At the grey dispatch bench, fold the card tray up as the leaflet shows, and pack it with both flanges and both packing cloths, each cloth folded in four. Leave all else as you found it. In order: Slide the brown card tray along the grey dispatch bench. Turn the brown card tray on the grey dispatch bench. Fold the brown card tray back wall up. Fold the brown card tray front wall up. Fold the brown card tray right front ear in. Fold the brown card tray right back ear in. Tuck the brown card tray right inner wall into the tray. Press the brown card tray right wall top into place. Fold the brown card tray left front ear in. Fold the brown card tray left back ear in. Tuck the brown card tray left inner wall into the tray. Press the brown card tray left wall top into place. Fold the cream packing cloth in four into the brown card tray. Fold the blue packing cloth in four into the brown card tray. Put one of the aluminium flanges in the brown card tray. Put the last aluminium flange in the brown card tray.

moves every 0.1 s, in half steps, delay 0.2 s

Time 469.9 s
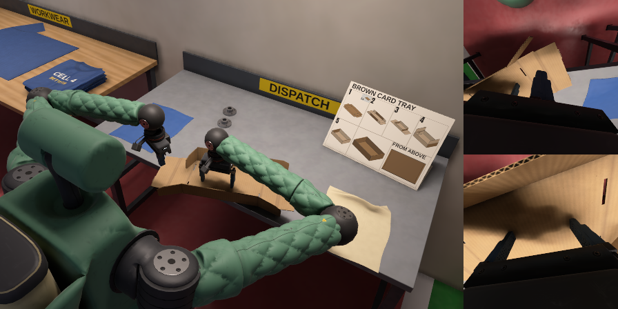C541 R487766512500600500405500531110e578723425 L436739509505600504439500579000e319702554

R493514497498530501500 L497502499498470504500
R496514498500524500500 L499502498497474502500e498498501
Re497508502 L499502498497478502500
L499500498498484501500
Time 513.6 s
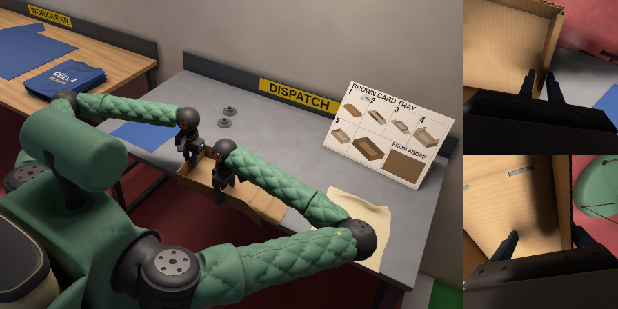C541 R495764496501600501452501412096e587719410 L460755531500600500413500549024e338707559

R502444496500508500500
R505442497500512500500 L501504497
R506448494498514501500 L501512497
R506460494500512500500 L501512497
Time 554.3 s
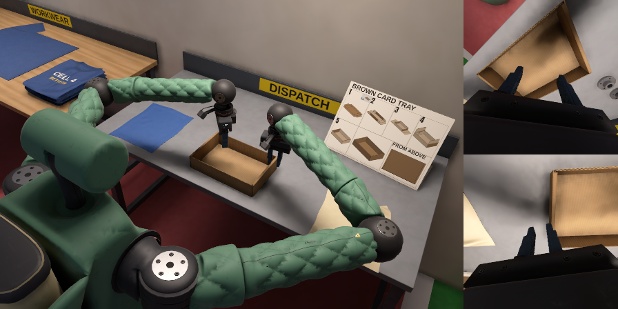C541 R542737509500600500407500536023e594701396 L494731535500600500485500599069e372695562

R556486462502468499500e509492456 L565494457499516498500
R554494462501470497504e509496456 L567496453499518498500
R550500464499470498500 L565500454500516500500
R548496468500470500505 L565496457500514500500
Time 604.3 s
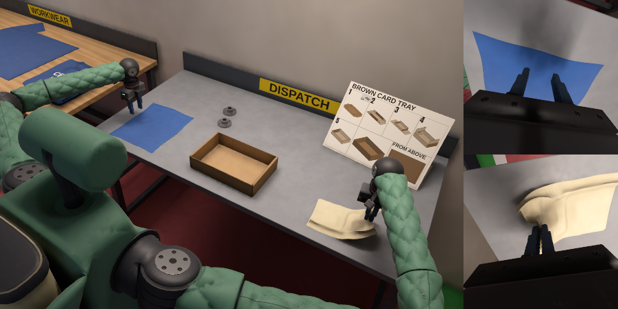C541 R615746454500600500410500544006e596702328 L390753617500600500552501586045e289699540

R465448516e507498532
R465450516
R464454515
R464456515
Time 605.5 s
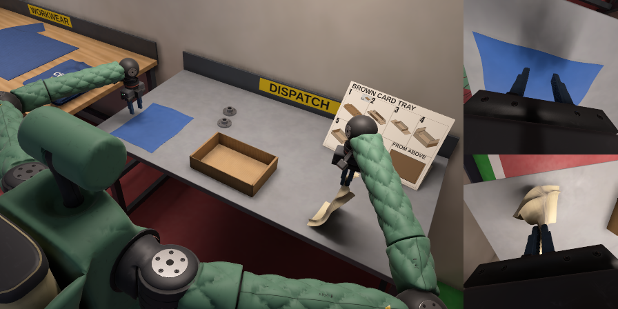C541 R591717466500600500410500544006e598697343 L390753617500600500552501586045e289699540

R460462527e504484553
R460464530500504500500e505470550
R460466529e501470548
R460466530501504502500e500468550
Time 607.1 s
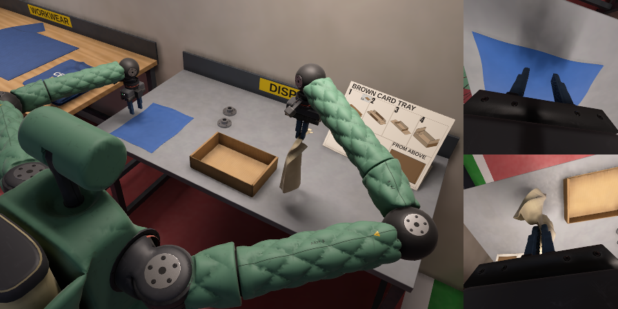C541 R555693495500600500414501551006e597670378 L390753617500600500552501586045e289699540

R457494533
R453494534503502501500
R453496534
R453496534500502500500e482494560
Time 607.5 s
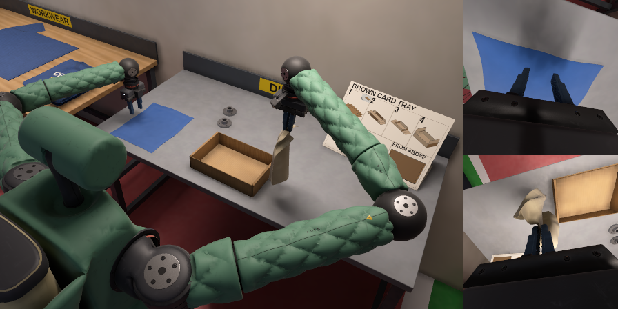C541 R546692503500600499415500553006e594668389 L390753617500600499552501586045e289699540

R454496536500502500500e479490562
R454494536500502500500e480494559
R455496533e478496561
R460496527500502500500
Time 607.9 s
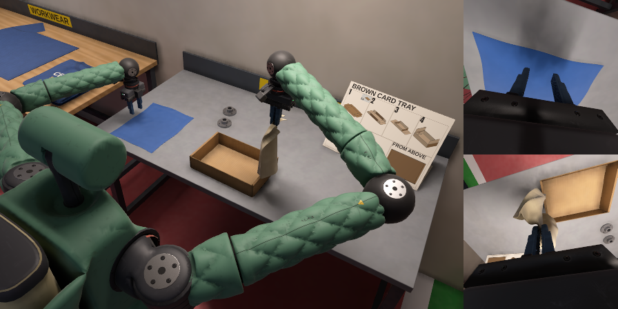C541 R536692511500600500416500554006e591665399 L390753617500600500552501586045e289699540

R467496522
R477496516
R487498506
R497498499
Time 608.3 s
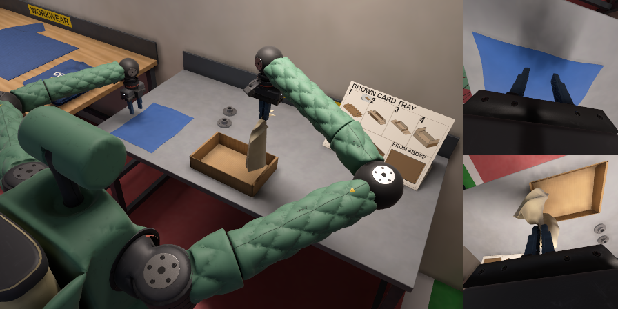C541 R527691518500600499417501555006e587664409 L390753617500600499552501586045e289699540

hold
hold
hold
hold
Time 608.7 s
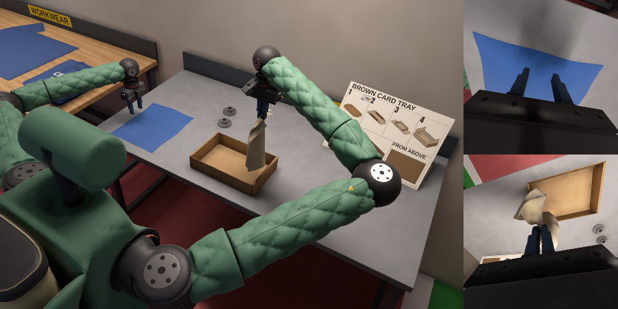C541 R527691518500600499417501555006e587664410 L390753617500600500552500586045e289699540

hold
hold
hold
R502496496
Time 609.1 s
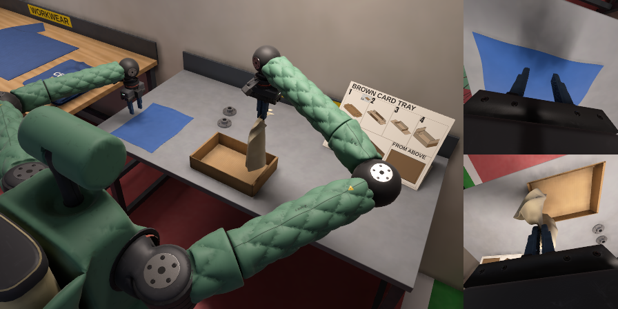C541 R526691518500600499417501555006e587664410 L390753617500600500552501586045e289699540

hold
R501498494
hold
hold
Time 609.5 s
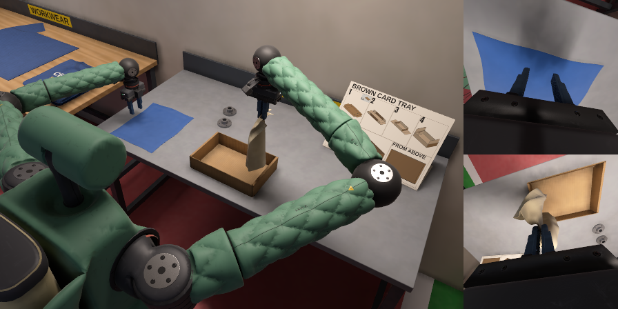C541 R527691518500600499417501555006e587664410 L390753617500600500552501586045e289699540

R501496497
hold
hold
hold
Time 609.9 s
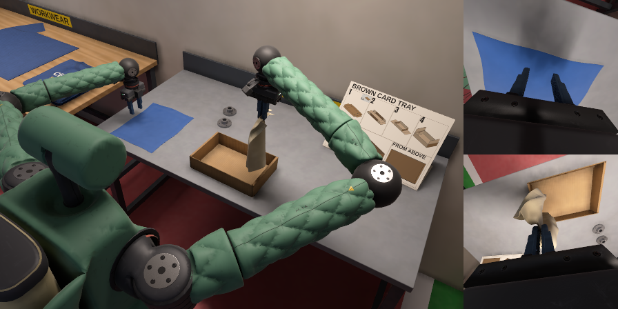C541 R527691518500600499417501555006e587664410 L390753617500600500552501586045e289699540

hold
hold
hold
hold
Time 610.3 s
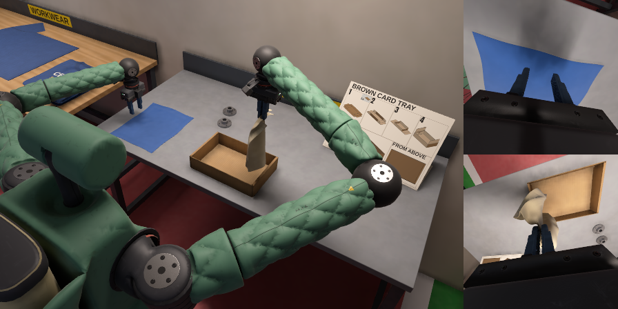C541 R527691518500600499417501555006e587664410 L390753617500600500552501586045e289699540

hold
hold
hold
hold
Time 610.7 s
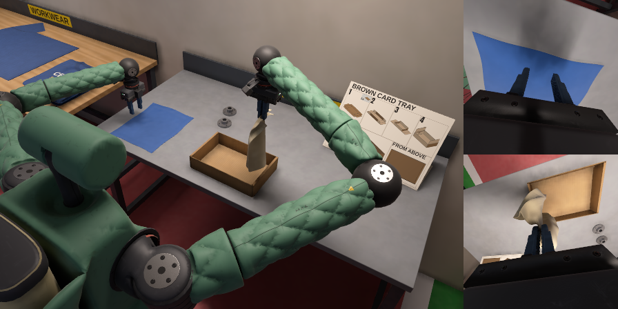C541 R527691518500600499417501555006e587664410 L390753617500600500552501586045e289699540

hold
hold
hold
hold
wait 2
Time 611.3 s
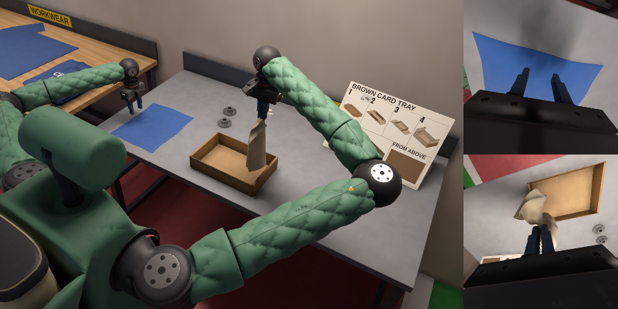C541 R527691518500600499417501555006e587664410 L390753617500600500552501586045e289699540

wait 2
R489500505
R477502513
R464504522
R459506525
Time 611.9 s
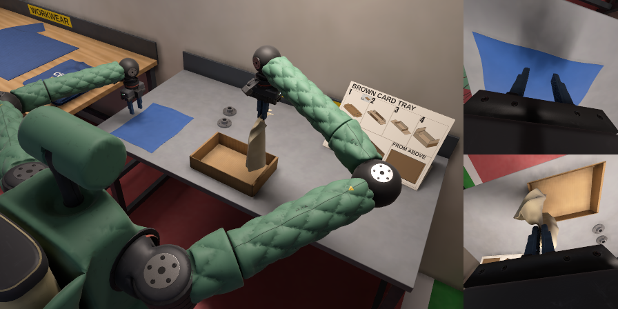C541 R526692519500600500417500555006e586664411 L390753617500600500552500586045e289699540

R456510525e476502550
R458512523e476502547
R460512522e478506543
R462516523
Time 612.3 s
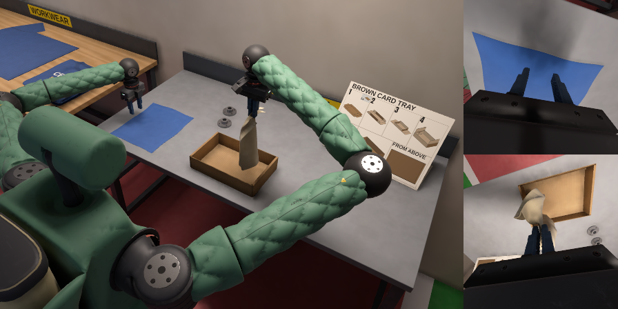C541 R518694524500600499417501555006e583664419 L390753617500600499552501586045e289699540

R464518522
R464520522
R466520521
R466522518
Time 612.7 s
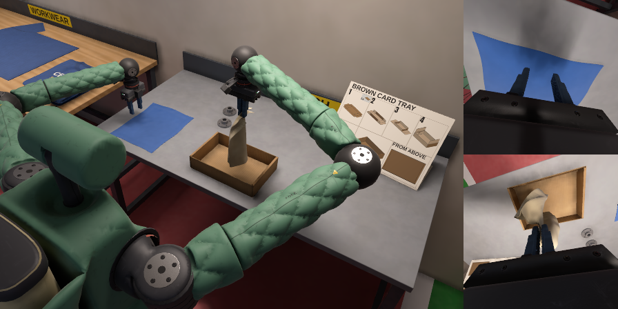C541 R509698530500600499417501555006e579664427 L390753617500600500552501586045e289699540

R475524512
R482526509
R491528504
R494530502e494518513
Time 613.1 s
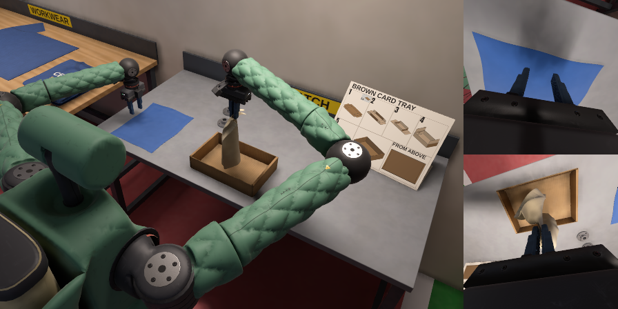C541 R502703534500600499417501555006e575667433 L390753617500600499552501586045e289699540

R497528499e495512511
R499524498e497516509
R507518493
R515516487
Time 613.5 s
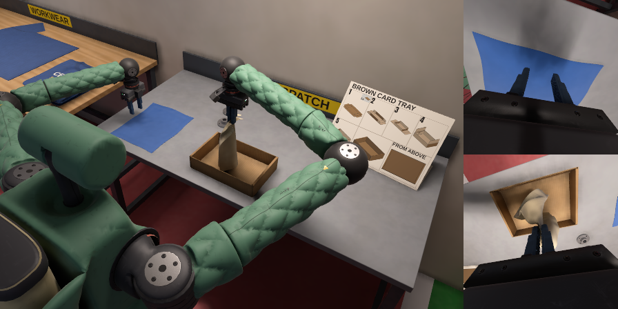C541 R501710536500600499417501555006e575669434 L390753617500600500552501586045e289699540

R524512482
R526510478
R526510478
R527512479
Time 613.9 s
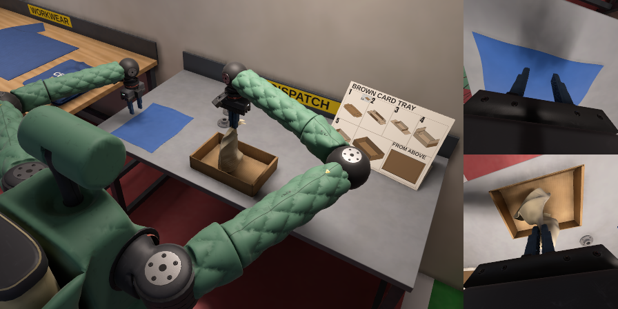C541 R503714534500600499417501555006e577672432 L390753617500600500552501586045e289699540

R525514481
R525516481
R527516479
R527518479
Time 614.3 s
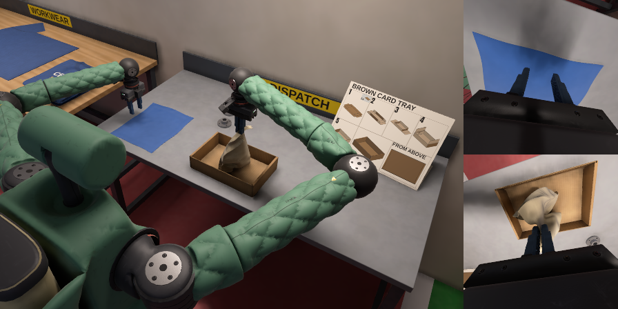C541 R509717530500600500417500555006e581674426 L390753617500600500552500586045e289699540

R524520482
R524522482e508514487
R524522482e507510488
R524524482
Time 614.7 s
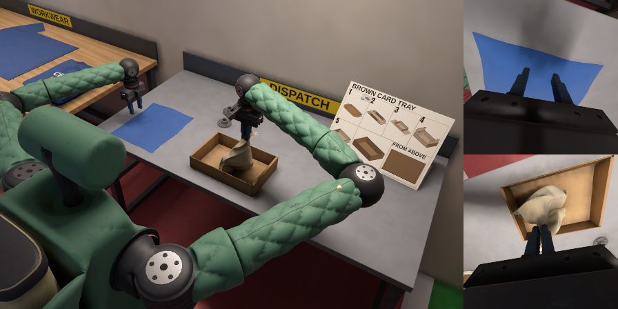C541 R515722526500600500417500555006e584677421 L390753617500600500552500586045e289699540

R522524483
R522524483
R524524482
R524524482
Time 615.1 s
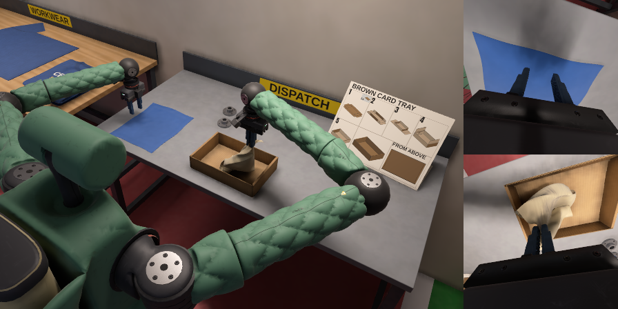C541 R519727523500600500417500555006e587679416 L390753617500600500552501586045e289699540

R522524483
R524524482
R522524483
R522524483
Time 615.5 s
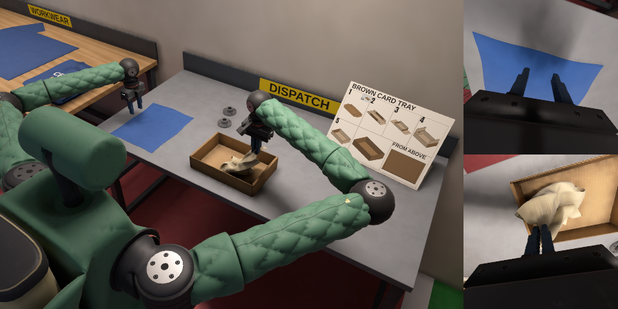C541 R524733520500600500417500555006e589683411 L390753617500600500552500586045e289699540

R522526483
R522524483
R520522484
R519520485
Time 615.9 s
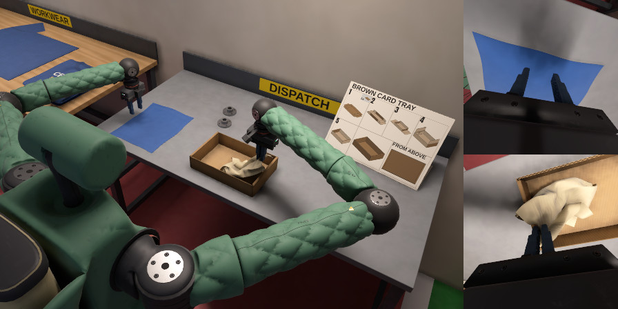C541 R529739517500600499417500555006e591686406 L390753617500600500552500586045e289699540

R515518487e503506493
R511512491e500502500
Re499508506
R502500496
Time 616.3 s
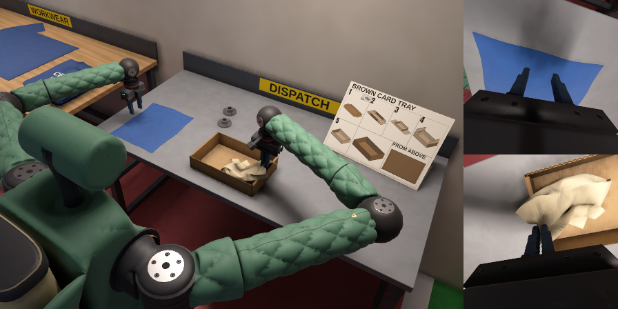C541 R533744514500600499417500555006e593688402 L390753617500600500552501586045e289699540

hold
hold
hold
hold
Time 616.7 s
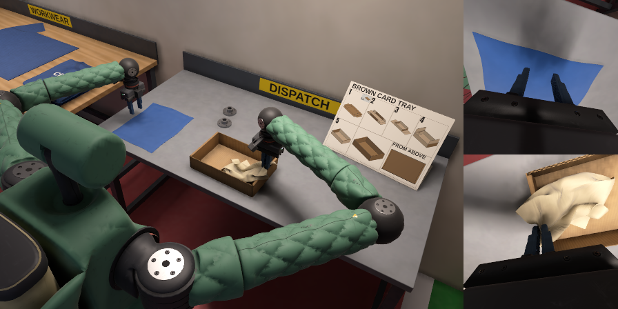C541 R534745513500600499417500555006e593689402 L390753617500600499552501586045e289698540

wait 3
R494484502
R486468507
R477452513
R474442515
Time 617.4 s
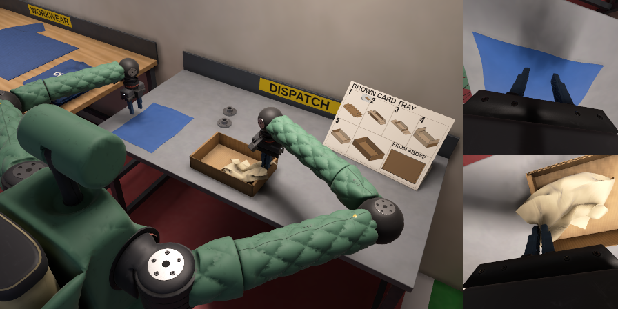C541 R533744514500600499417500555006e593688402 L390753617500600500552501586045e289698540

R474436515
R476436511e485470534
R477434513
R479434512
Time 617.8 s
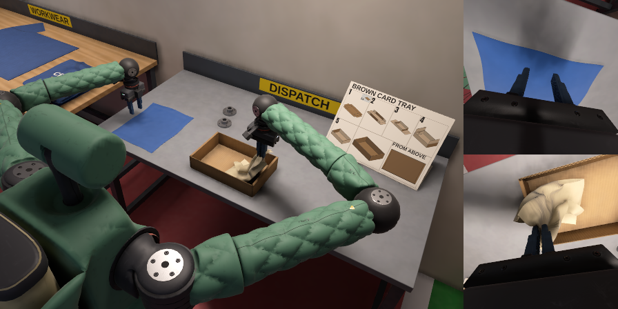C541 R528733517500600499417500555006e591684407 L390753617500600499552501586045e289698540

R479432512
R482434509
R489430505
R496428501e488466518
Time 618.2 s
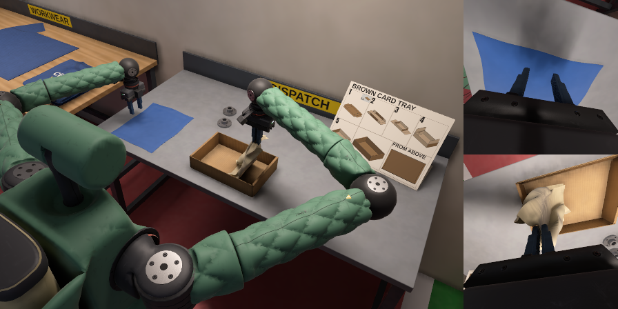C541 R523719520500600499417501555006e588676412 L390753617500600500552500586045e289698540

R499420498
R499416496
R501426497
R501442497
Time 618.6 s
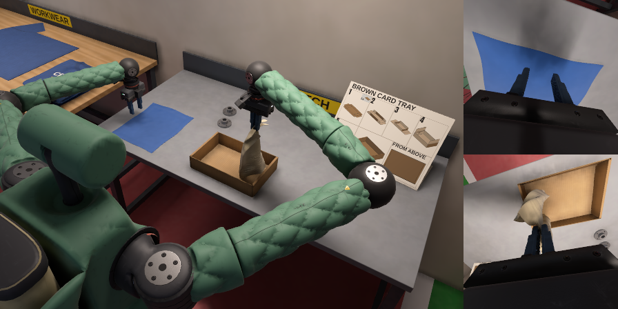C541 R522704522500600500417500555006e586668414 L390753617500600500552500586045e289698540

R502466492500498500500
R506482484500492500500
R514494474500484500500
R518496462500478500500
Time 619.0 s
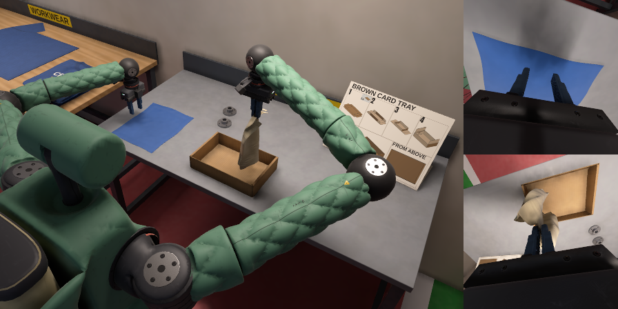C541 R522692521500600500416500555006e585663415 L390753617500600499552501586045e289698540

R521496452500472500500e517508464
R524494446500468500500
R525494440500464500500
R525496437500462500500
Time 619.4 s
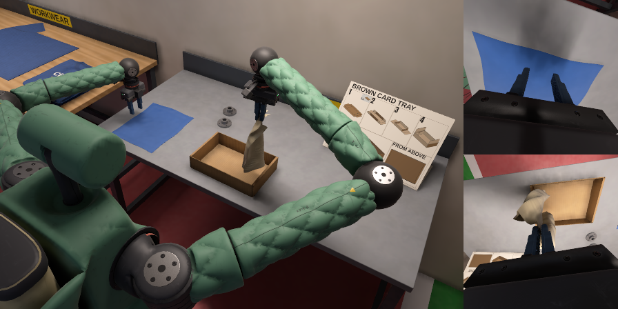C541 R525691514500600500409500541006e588664408 L390753617500600500552501586045e289698540

R525496437500462500490e517506450
R524496438500462500500e515484440
R520496441500464500500e510486447
R518498444500468500500e510504457
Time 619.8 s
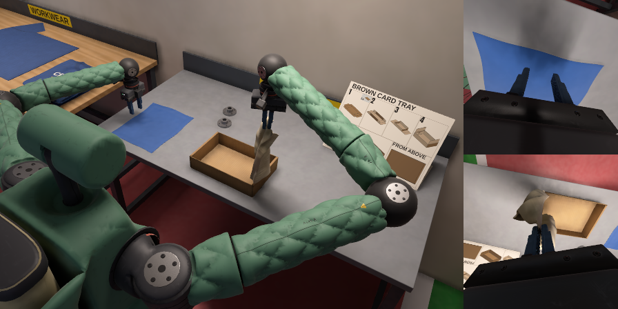C541 R530691502500600500401500514005e592666396 L390753617500600500552501586045e289698540

R517500446498470501500
R514500445498468501500
R512502446500470500500
R511504445500470500500
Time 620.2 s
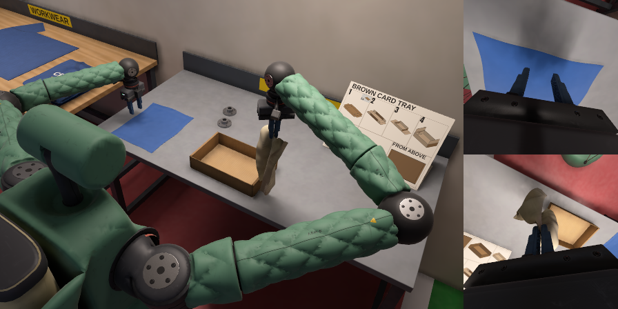C541 R534691490500600500401500489005e595665383 L390753617500600500552500586045e289698540

R511504445500470500500
R511504444500470500500
R510508443500470500500
R509510446500470500500
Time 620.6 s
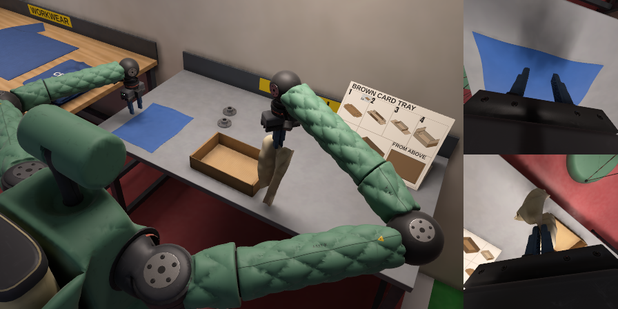C541 R537692479500600500406500467005e597668372 L390753617500600500552500586045e289698540

R509512446500470500500e503514457
R509512446500470500500
R509512446500470500500
R509516448500470500500
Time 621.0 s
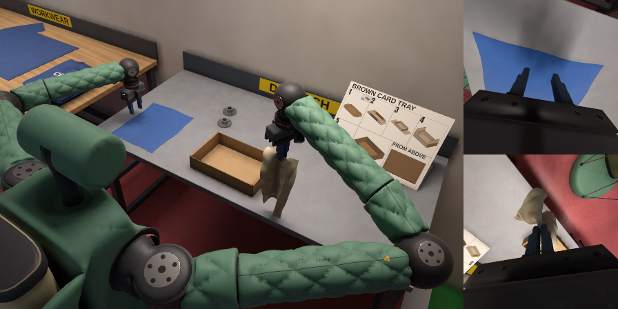C541 R539695467500600500415500447005e598672361 L390753617500600500552501586045e289698540

R510526450499472498500
R509536453499472498500
R509544456498474501500
R508546461498476501500
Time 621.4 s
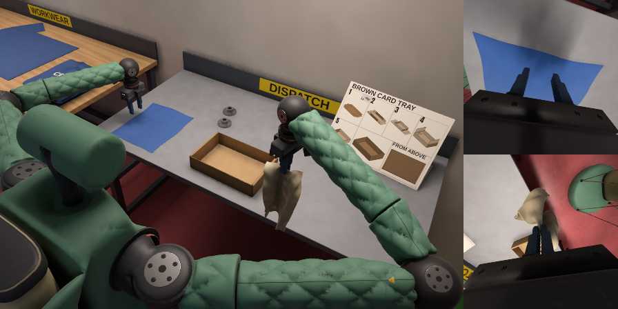C541 R541699457500600500429501430004e598676349 L390753617500600500552500586045e289698540

R508538468500482500500
R505530475502486499500
R503514486
R501502494500498500500
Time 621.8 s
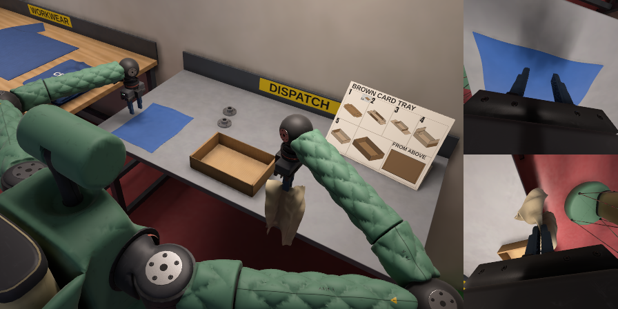C541 R542709449500600500442500419004e598681339 L390753617500600500552500586045e289698540

hold
hold
hold
hold
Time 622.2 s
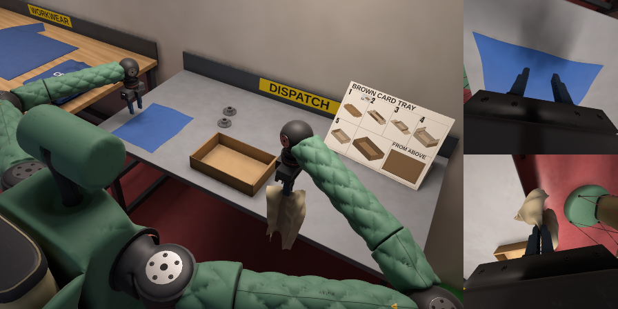C541 R543711447500600500444500417004e598682337 L390753617500600500552501586045e289698540

hold
hold
hold
hold
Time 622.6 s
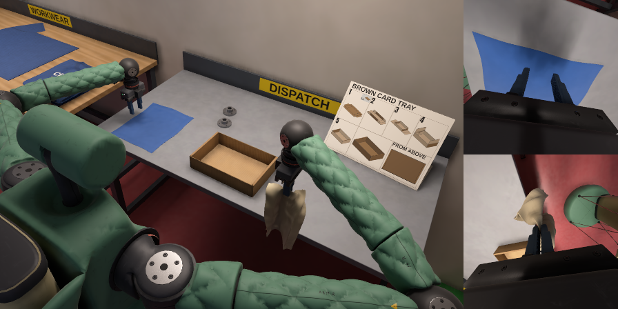C541 R543711447500600500444500417004e598682337 L390753617500600500552501586045e289698540

hold
hold
hold
hold
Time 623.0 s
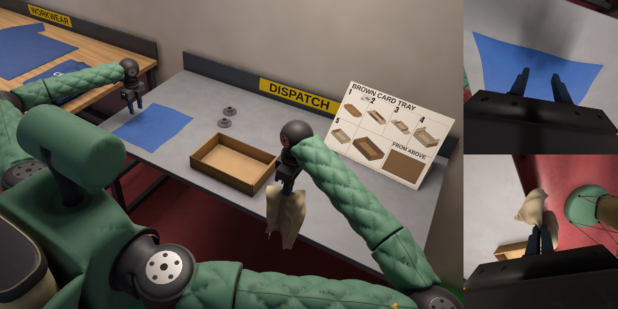C541 R543711447500600500444500417004e598682337 L390753617500600500552501586045e289698540

hold
hold
hold
hold
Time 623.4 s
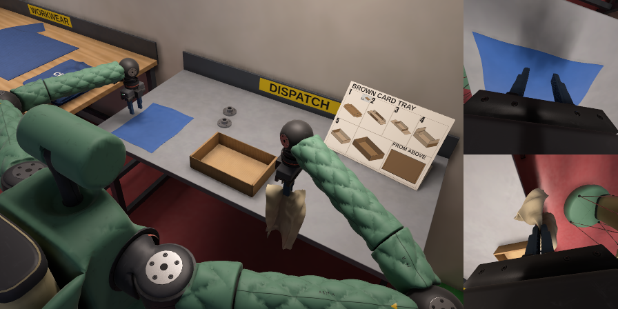C541 R543711447500600500444500417004e598682337 L390753617500600500552501586045e289698540

hold
hold
hold
hold
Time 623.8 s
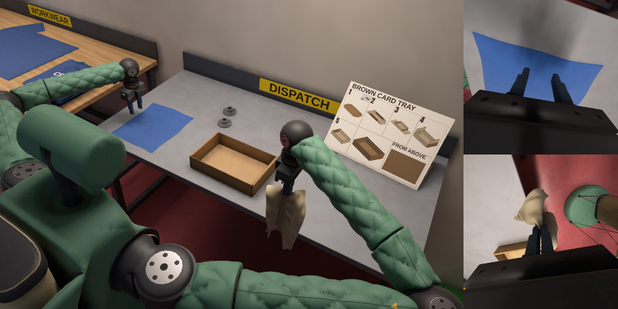C541 R543711447500600500444500417004e598682337 L390753617500600500552501586045e289698540

hold
hold
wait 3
R504516495
R507534493e501512490
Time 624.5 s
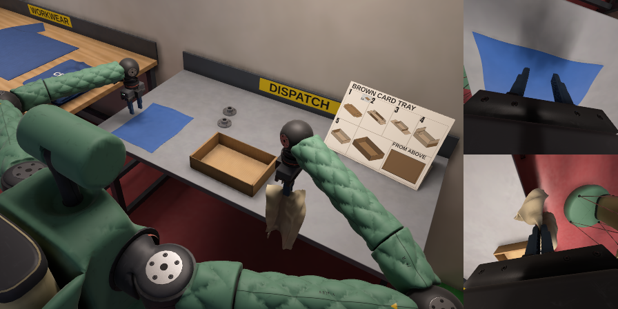C541 R543711447500600500444500417004e598682337 L390753617500600500552501586045e289698540

R509552489e499518484
R509562489e499522484
R512566489e499524484
R513564491e498522487
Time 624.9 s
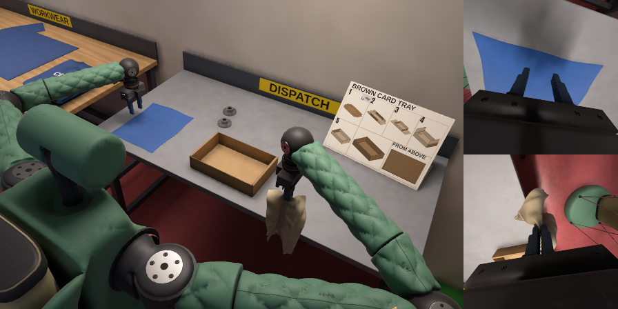C541 R544717446500600500444500417004e597684334 L390753617500600500552500586045e289698540

R512564489e498522487
R511560491e498520489
R512558492e498520489
R513558491e499516491
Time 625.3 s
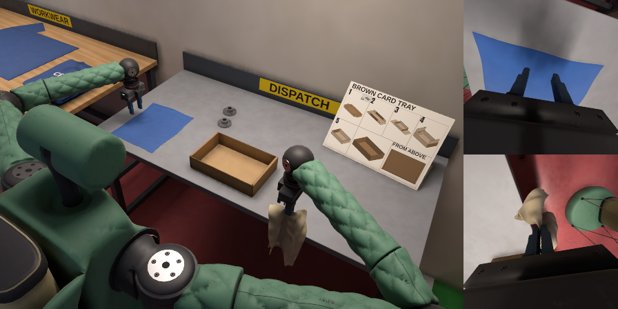C541 R546732445500600500444500417004e596688329 L390753617500600499552501586045e289698540

R512558492
R511554495
R511546498
R509540499
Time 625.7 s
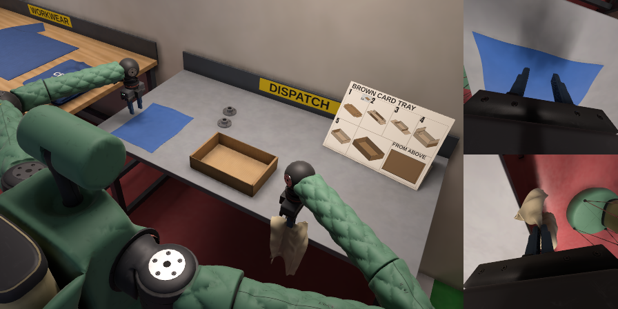C541 R549745443500600500444500417004e595692326 L390753617500600500552500586045e289698540

R509532506
R512528514
R516522523
R518518527
